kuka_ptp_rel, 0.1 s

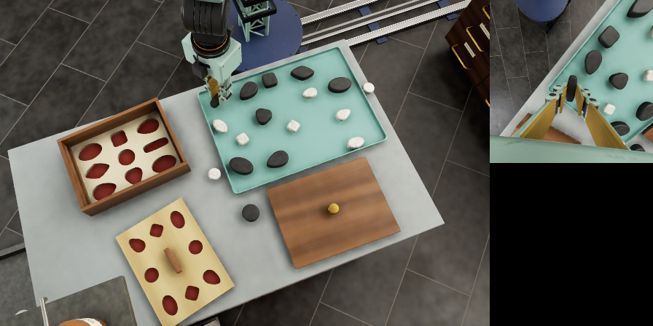R joints 30 40 114 0 26 28, 636 -355 61, 0 -1 -100, 85 53 0, 23. Torso joints 155. Camera 1200 -471 1083, -31 10 -94, 35 94 -2

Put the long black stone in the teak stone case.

PTP_REL {A1 0.36, A2 -0.59, A3 -1.34, A4 -0.01, A5 2.30, A6 0.13}
GRIP(17.4)
